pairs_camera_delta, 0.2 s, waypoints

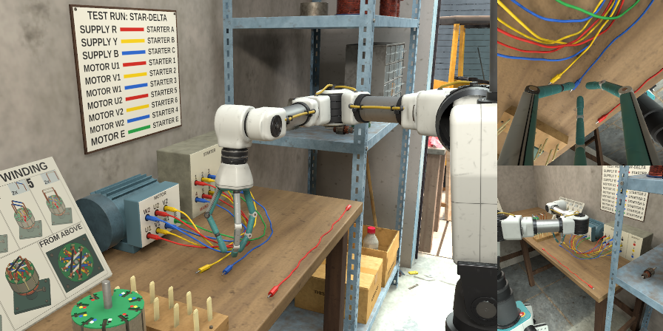R -37 192 1104, -3 98 18, 95 8 -31, 27, tips 0 -20 200, 17 10 199, -17 10 199. Base. Camera 533, -1 -96 -27

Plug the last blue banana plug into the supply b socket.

position x=-1 y=+13 z=+2 rotation rx=+0.0 ry=+0.5 rz=+0.1 grip=-8 thumb thumb_x=+0 thumb_y=+4 thumb_z=+0 index index_x=-4 index_y=-2 index_z=+0 middle middle_x=+4 middle_y=-2 middle_z=+0 | base forward=+0 left=+0 turn_left=+0.0
